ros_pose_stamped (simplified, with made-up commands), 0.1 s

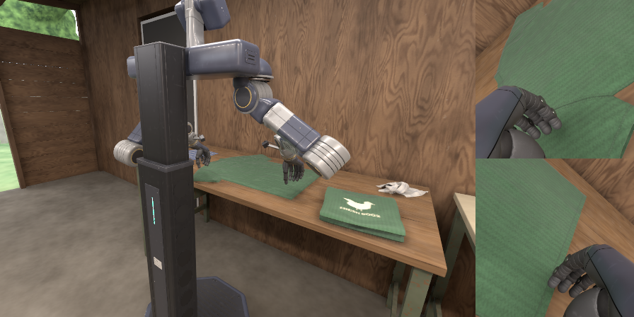R 374 -237 883, 0 0 -100, 100 1 0, 40, tips 15 21 124, 21 74 125, 4 77 125, -12 78 122, -28 80 109. L 283 232 884, 0 0 -100, -100 0 0, 41, tips 15 -19 124, 21 -74 125, 4 -76 125, -12 -78 122, -28 -80 109. Base. Camera -554 -625 1243, 78 57 -26, 60 -80 2
right_pose: {position: {x: 0.3736, y: -0.2368, z: 0.8827}, orientation: {x: 0.705, y: 0.709, z: 0.000, w: 0.001}}
right_gripper: {position: 0.0398}
right_thumb: {thumb_x: 0.0154, thumb_y: 0.0207, thumb_z: 0.1242}
right_index: {index_x: 0.0208, index_y: 0.0742, index_z: 0.1253}
right_middle: {middle_x: 0.0042, middle_y: 0.0768, middle_z: 0.1251}
right_ring: {ring_x: -0.0123, ring_y: 0.0778, ring_z: 0.1216}
right_little: {little_x: -0.0278, little_y: 0.0798, little_z: 0.1090}
left_pose: {position: {x: 0.2834, y: 0.2322, z: 0.8835}, orientation: {x: 0.707, y: -0.707, z: -0.001, w: 0.000}}
left_gripper: {position: 0.0410}
left_thumb: {thumb_x: 0.0153, thumb_y: -0.0194, thumb_z: 0.1242}
left_index: {index_x: 0.0208, index_y: -0.0743, index_z: 0.1252}
left_middle: {middle_x: 0.0043, middle_y: -0.0764, middle_z: 0.1250}
left_ring: {ring_x: -0.0123, ring_y: -0.0778, ring_z: 0.1216}
left_little: {little_x: -0.0278, little_y: -0.0798, little_z: 0.1090}
base: {forward: 0.0000, left: 0.0000, turn_left: 0.000}

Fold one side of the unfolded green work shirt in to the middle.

right_pose: {position: {x: 0.3735, y: -0.2379, z: 0.8832}, orientation: {x: 0.705, y: 0.709, z: 0.000, w: 0.001}}
right_gripper: {position: 0.0447}
right_thumb: {thumb_x: 0.0155, thumb_y: 0.0169, thumb_z: 0.1243}
right_index: {index_x: 0.0208, index_y: 0.0764, index_z: 0.1253}
right_middle: {middle_x: 0.0042, middle_y: 0.0771, middle_z: 0.1253}
right_ring: {ring_x: -0.0123, ring_y: 0.0782, ring_z: 0.1216}
right_little: {little_x: -0.0278, little_y: 0.0799, little_z: 0.1090}
left_pose: {position: {x: 0.2833, y: 0.2320, z: 0.8835}, orientation: {x: 0.707, y: -0.707, z: -0.001, w: 0.000}}
left_gripper: {position: 0.0455}
left_thumb: {thumb_x: 0.0153, thumb_y: -0.0164, thumb_z: 0.1242}
left_index: {index_x: 0.0208, index_y: -0.0769, index_z: 0.1254}
left_middle: {middle_x: 0.0033, middle_y: -0.0772, middle_z: 0.1253}
left_ring: {ring_x: -0.0123, ring_y: -0.0781, ring_z: 0.1215}
left_little: {little_x: -0.0278, little_y: -0.0799, little_z: 0.1090}
base: {forward: 0.0000, left: 0.0001, turn_left: 0.000}
